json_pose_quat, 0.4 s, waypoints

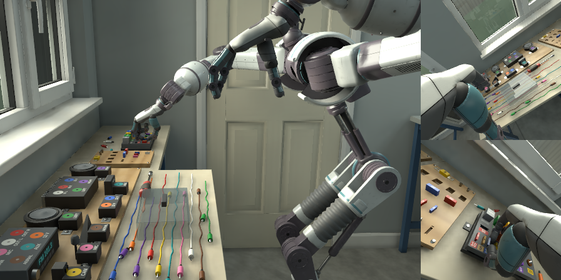R 740 -246 37, 5 -9 -99, 100 -3 6, 3, tips 24 41 134, 27 72 135, 9 56 79. L 361 582 369, 0 0 -100, -100 0 0, 119, tips 22 14 152, 30 -130 154, 6 -130 154. Base. Camera 445 1503 487, 0 -97 -25, -100 0 0
{"right": {"position": [0.740, -0.246, 0.037], "rotation": [0.051, 0.718, 0.694, -0.011], "gripper": 0.003, "thumb": [0.024, 0.041, 0.134], "index": [0.027, 0.072, 0.135], "middle": [0.009, 0.056, 0.079]}, "left": {"position": [0.361, 0.582, 0.369], "rotation": [0.001, 0.706, -0.709, 0.001], "gripper": 0.119, "thumb": [0.022, 0.014, 0.152], "index": [0.030, -0.130, 0.154], "middle": [0.006, -0.130, 0.154]}, "base": [0.000, 0.000, 0.000]}

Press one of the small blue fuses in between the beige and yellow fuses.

{"right": {"position": [0.739, -0.244, 0.041], "rotation": [0.051, 0.718, 0.694, -0.014], "gripper": 0.000, "thumb": [0.027, 0.056, 0.127], "index": [0.030, 0.058, 0.128]}, "left": {"position": [0.362, 0.582, 0.369]}}
